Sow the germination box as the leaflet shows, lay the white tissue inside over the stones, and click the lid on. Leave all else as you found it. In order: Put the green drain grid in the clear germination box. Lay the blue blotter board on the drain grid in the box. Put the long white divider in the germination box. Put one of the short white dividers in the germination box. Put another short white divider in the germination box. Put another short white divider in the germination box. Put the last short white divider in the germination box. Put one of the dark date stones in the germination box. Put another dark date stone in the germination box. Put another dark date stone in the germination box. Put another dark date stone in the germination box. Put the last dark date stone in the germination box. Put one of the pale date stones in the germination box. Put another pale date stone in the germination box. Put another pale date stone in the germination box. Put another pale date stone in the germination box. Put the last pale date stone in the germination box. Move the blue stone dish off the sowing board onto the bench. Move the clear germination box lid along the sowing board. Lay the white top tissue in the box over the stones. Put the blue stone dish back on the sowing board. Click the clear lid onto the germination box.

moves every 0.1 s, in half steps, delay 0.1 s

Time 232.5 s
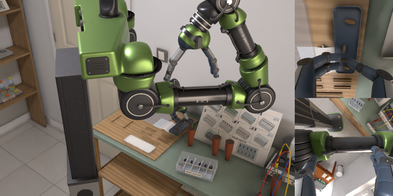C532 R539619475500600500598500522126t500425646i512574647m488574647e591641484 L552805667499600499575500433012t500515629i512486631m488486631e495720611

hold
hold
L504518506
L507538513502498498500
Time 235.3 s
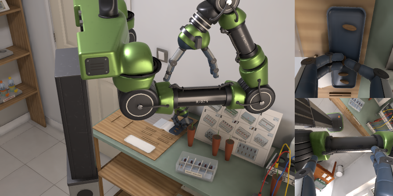C532 R539619475500600500598500522126t500425646i512574647m488574647e591641484 L555814669500600500575500434002t500510629i512491630m488490630e500715618

L498462498i500502500m500501500
L498456496
L498460496i500502499
Lm500502499
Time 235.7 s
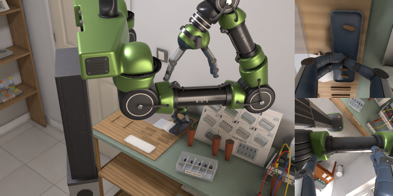C532 R539619475500600500598500522126t500425646i512574647m488574647e591641484 L555808669501600500575500434001t500509629i512492631m488490631e497718614

hold
hold
hold
L499474492500498500500
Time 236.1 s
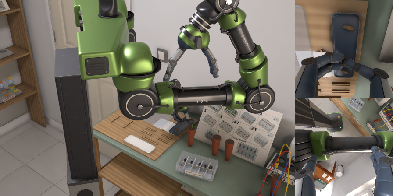C532 R539619475500600500598500522126t500425646i512574647m488574647e591641484 L555806669500600500575500434001t500509629i512492631m488491630e497718613

L501448484
L500408472500498500500
L499378460500496500500
L500354454500496500500
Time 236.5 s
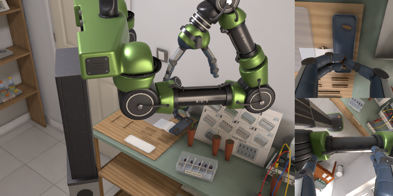C532 R539619475500600500598500522126t500425646i512574647m488574647e591641484 L555800667500600500576500435001t500509629i512492631m488491630e495721609

L500344448500494500500
L500340444
L499342436498494500500
L502352420498492502500
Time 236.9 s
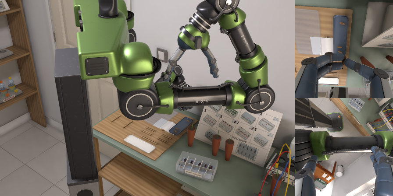C532 R539619475500600500598500522126t500425646i512574647m488574647e591641484 L555775660501600501578500437001t500509629i512492631m488491630e490724600

L502366402498490502500
L503388377498488502500
L503412357498486500500
L504442341498484500500
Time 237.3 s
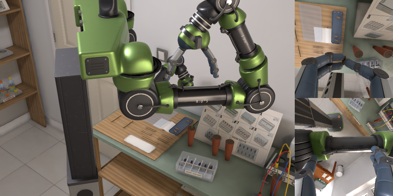C532 R539619475500600500598500522126t500425646i512574647m488574647e591641484 L556750642500600501581500442001t500509629i512492631m488491630e487727591

L503468333498484500500
L503498333498484500500
L504524337498484500500
L502556347498484498500
